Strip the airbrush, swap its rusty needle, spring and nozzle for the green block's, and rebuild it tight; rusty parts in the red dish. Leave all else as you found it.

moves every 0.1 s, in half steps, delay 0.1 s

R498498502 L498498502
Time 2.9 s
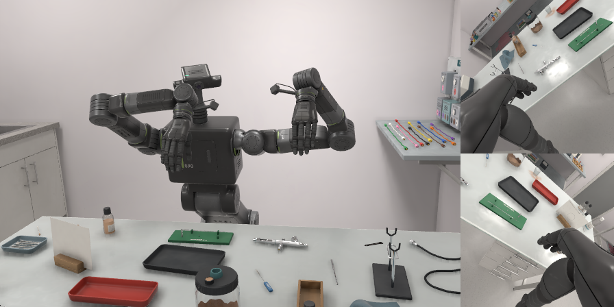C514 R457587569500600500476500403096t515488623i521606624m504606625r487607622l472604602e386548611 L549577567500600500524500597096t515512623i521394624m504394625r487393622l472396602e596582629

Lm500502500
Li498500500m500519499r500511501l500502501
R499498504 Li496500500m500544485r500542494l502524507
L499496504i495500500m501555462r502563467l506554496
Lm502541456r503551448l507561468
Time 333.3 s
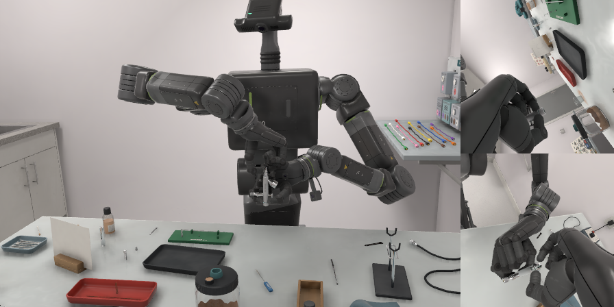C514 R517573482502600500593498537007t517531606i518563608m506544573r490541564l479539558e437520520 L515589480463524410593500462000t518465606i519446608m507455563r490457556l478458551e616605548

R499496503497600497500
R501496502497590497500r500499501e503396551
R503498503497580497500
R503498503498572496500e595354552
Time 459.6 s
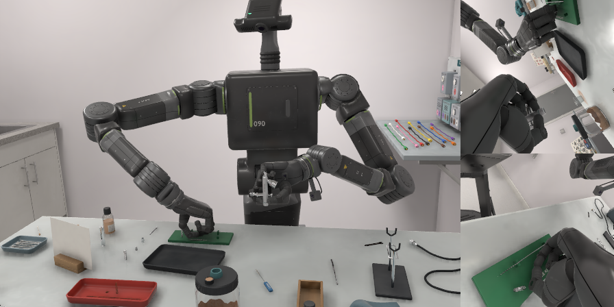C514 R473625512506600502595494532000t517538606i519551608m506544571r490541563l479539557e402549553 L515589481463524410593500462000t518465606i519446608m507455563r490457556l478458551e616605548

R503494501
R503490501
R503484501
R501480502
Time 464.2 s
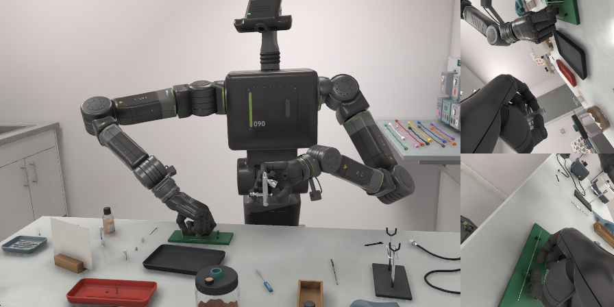C514 R471626514506600499598494480003t517534606i518560608m506544574r490540566l479539559e396547566 L515589481463524410593500462000t518465606i519446608m507455563r490457556l478458551e616605548

hold
Rt500503500i501495500
Ri501495500
Ri501495500
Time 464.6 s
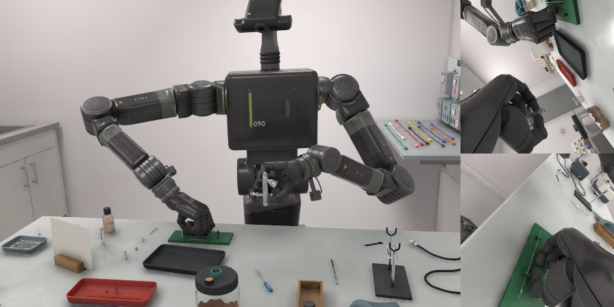C514 R471626514506600499598494479000t517537606i519555608m506543574r490540566l479539559e396547566 L515589481463524410593500462000t518465606i519446608m507455563r490457556l478458551e616605548

Rt500502500
Rt500504500
hold
Rt500504500
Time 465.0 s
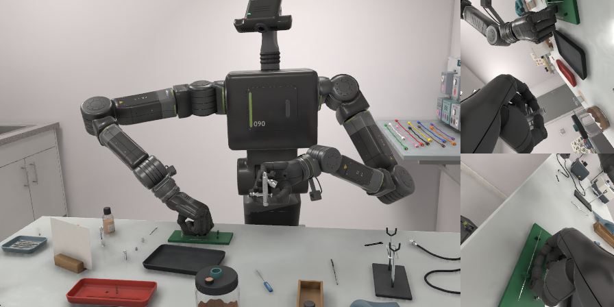C514 R471626514506600499598494480000t517540607i520552608m506543574r490540566l479539559e396547566 L515589481463524410593500462000t518465606i519446608m507455563r490457556l478458551e616605548

Rt500501498i500497498m500500499r500500499l500500499
Rt500501498m500500497r500500497l500500498
Rl500500497
Rt501502499m500500497r500500497
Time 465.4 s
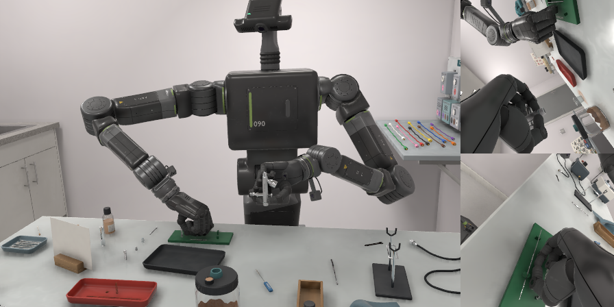C514 R471626514506600499598494479000t517540606i519551607m506544572r490540564l478539558e396547566 L515589481463524410593500462000t518465606i519446608m507455563r490457556l478458551e616605548

Rm500500497r499500498l501501498
Rr499501498
Rm500500498
Rl500500499
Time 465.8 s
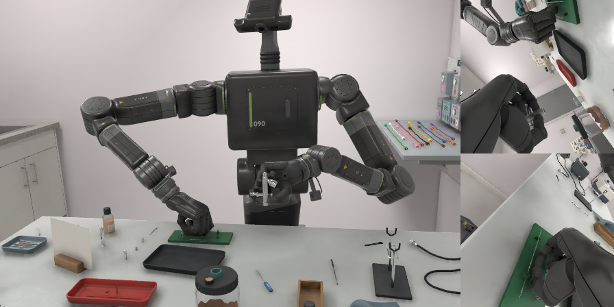C514 R471626514506600499598494480000t517540606i519551607m506544569r490541561l479540556e396547566 L515589481463524410593500462000t518465606i519446608m507455563r490457556l478458551e616605548

Rr500500499
hold
hold
hold
